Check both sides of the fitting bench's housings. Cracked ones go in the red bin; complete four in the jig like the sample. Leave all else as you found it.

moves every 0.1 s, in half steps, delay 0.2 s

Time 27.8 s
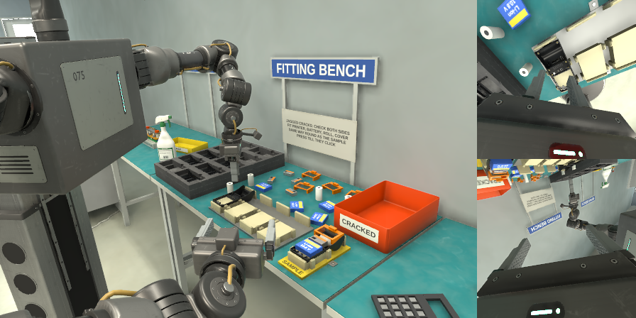C520 R500586391519500598402500519110e440553289 L494615515500600500491500400043e492517568

B537500499
B525500499
B512500499
B502500504
B499500515
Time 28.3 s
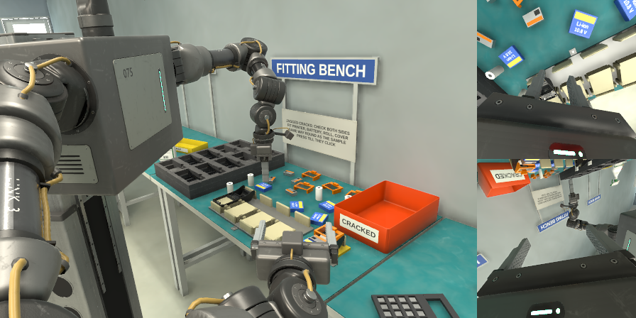C520 R520586387519500598402500519110e457553285 L515615511499600500491500400043e510517564

B500500529
L502502503 B500500542
L502504503 B500500552
L497500502500498500500 B500500561
R497498502 B500500567
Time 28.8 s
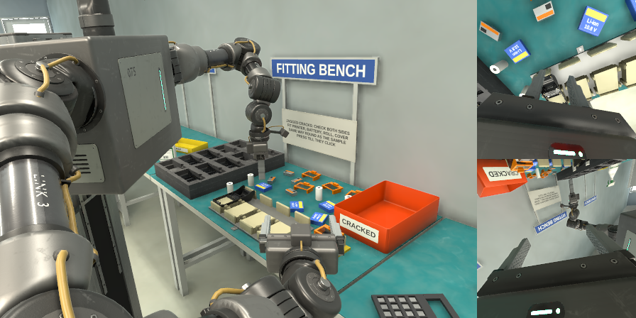C520 R524586396510500599401500510110e473553290 L507615519500600500500500400043e495517573

B500500574
R501500502 B500500578
L501502502 B500500579
B499500577
B499500575
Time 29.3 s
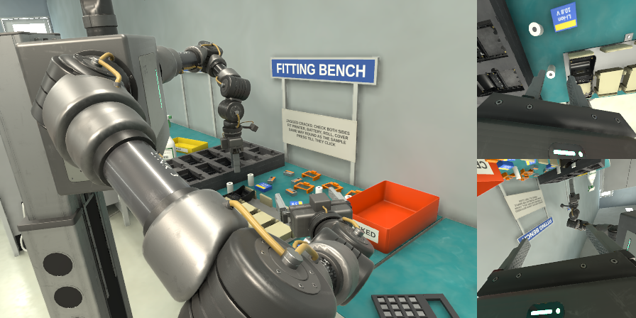C520 R530586425484500599401500484110e509553311 L481615540500600500527500404043e454517589

B500500570
B500500563
B500500554
B500500545
L501498497 B500500534
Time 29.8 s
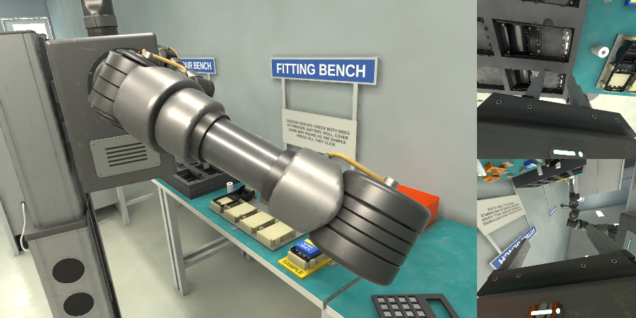C520 R528586455459500591409500459110e536553338 L452615553500600500550500414043e414517594

R501500497 B499500521
hold
L502500499
R501500497
L503500501500502500500
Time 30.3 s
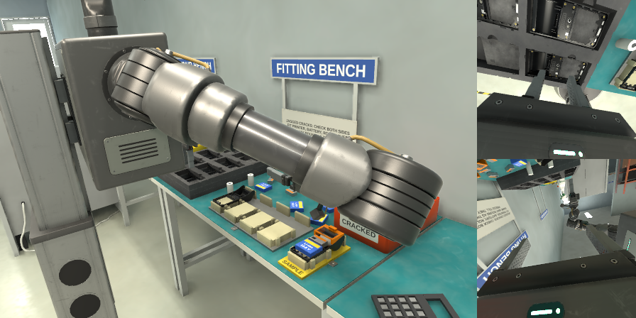C520 R525586464451500587413500451110e543553346 L441615555500600500558500418043e403517593

hold
hold
hold
L494514501
L489528502500498500500
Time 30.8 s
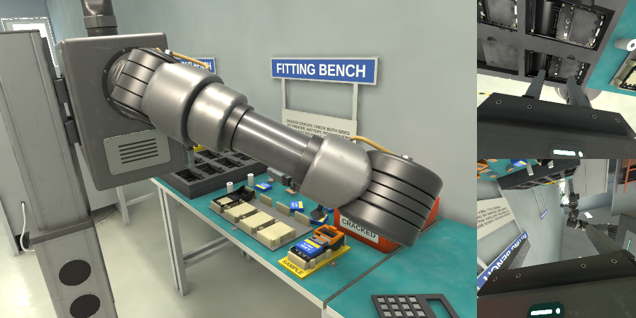C520 R525586464451500587413500451110e542553346 L441615555500600500557500418043e404517593

L489524502
L494512501
L498504501
hold
hold
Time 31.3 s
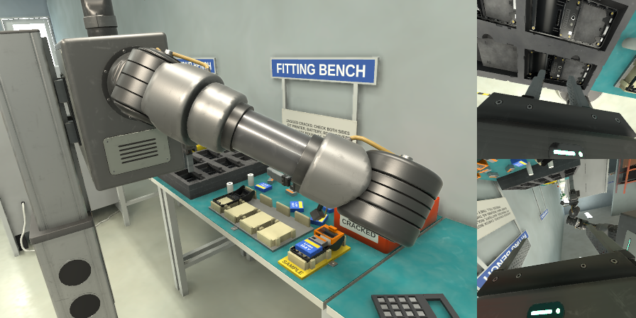C520 R525586464451500587413500451110e542553346 L440620556500600500558500418043e402520593

hold
L501516502
L503534501
L501542502500498500500
L500540500
L500528500
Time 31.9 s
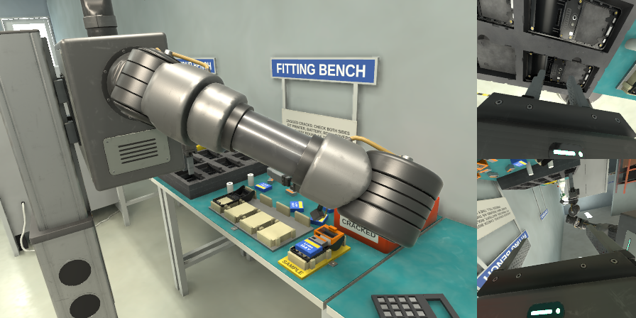C520 R525586464451500587413500451110e542553346 L440624556500600500558500418043e404523593

L500514500502500499476
L502504499
L499502498500500500500
L500502500
hold
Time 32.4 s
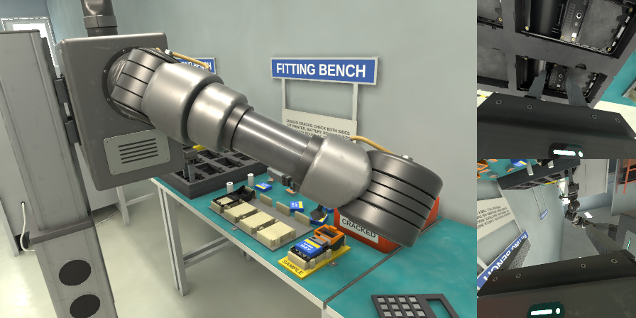C520 R525586464451500587413500451110e542553346 L440629556500600501558500419027e404526593

hold
hold
L500500500500500500490
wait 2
L500484500
L500460500
L503424498500502500500
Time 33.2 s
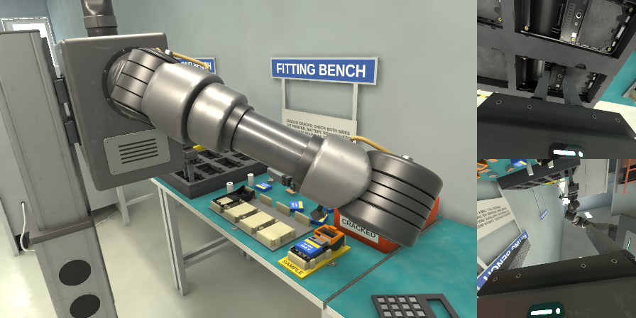C520 R525586464451500587413500451110e542553346 L440629556500600500558500419026e404525593

L513400494502506499500
L542398484504516495500
L572410472505528492500
L591428461505538490500
L598444454506544487500e599456482
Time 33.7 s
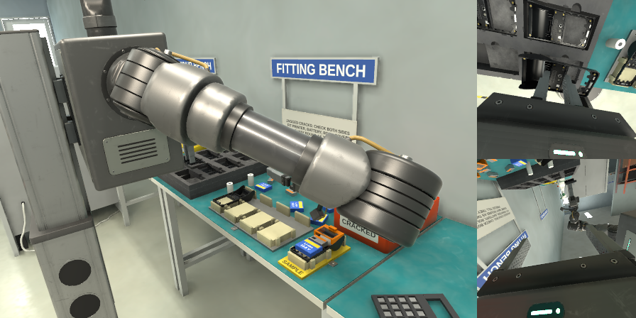C520 R525586464451500587413500451110e542553346 L448606553504600502549500413026e409513593

L600454446505546485500e601460473
L599460440504548484500e593468471
L595466437503548482500e578480471
L593468434500548481500e566486474
L589472427498550482500e560492475
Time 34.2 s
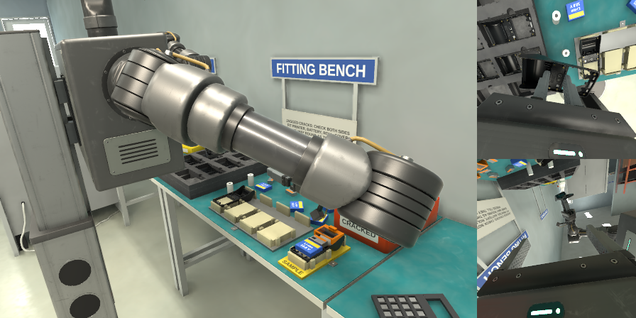C520 R525586464451500587413500451110e542553346 L474593538519598502509501400026e434503586

L585474425497550480500e554498474
L582476419496550482500e549506477
L577478415493552481500e545510475
L571480412491552482500
L566480408491552482500
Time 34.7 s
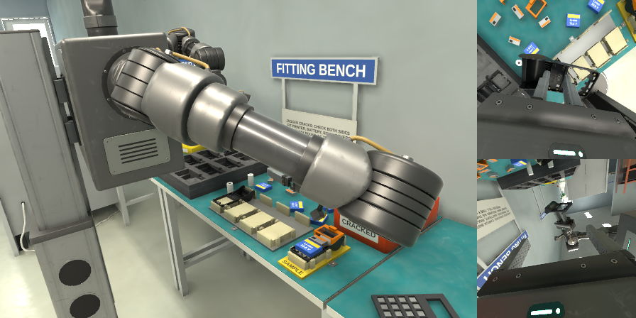C520 R525586464451500587413500451110e542553346 L496587517532594487463500407026e449503578

L560480402490552483500
L553482399486552485500
L544486400484550486500e538528474
L538488404485548488500e539522472
L523490427489536490500
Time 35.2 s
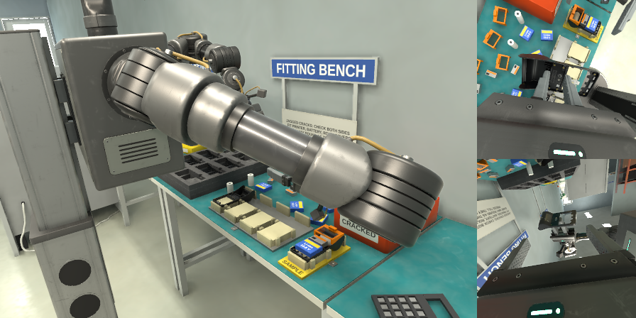C520 R525586464451500587413500451110e542553346 L511582492533586462424500435026e461509571

L511494453492522495500
L504496476496512498500
L501498490497506499500
L500500496
hold
